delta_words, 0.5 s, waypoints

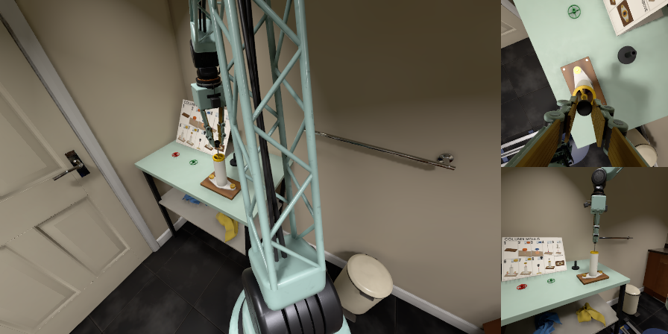R -152 452 742, 0 100 0, 87 0 49, 28. Camera 740, 0 63 77, 100 0 0

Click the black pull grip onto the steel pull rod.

R up 2 tipaway 0 open 62
